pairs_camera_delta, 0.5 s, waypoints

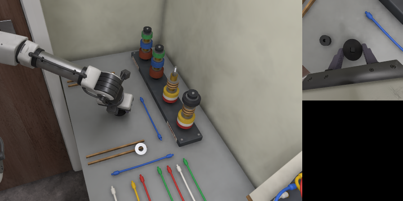R -115 27 932, 2 30 95, 98 20 -9, 51. Base. Camera 1555, 8 -67 -74

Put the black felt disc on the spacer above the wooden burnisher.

position x=+63 y=-69 z=-61 rotation rx=-1.5 ry=+12.8 rz=+14.5 grip=-1
